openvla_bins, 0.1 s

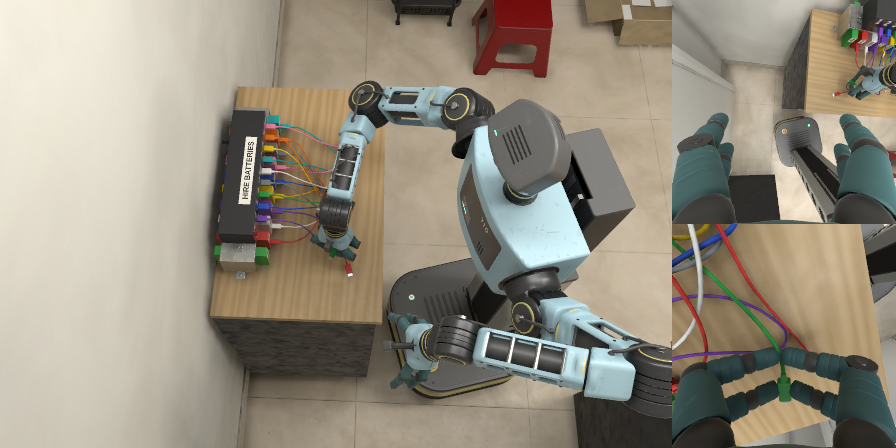R 1 64 1707, 1 40 92, 89 41 -19, 0, tips 19 -10 108, 19 5 108, -19 12 107, -19 -12 107. L 132 251 1287, -32 25 91, -1 -97 25, 112, tips 19 66 131, 19 -66 131, -19 -66 131, -19 66 131. Base. Camera 2435, -1 -40 -92

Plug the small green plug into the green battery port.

124 132 126 128 140 156 0 128 128 128 128 128 128 128 128 128 128 128 128 128 128 128 128 128 128 255 128 128 128 128 128 128 128 128 128 128 128 128 128 128 128
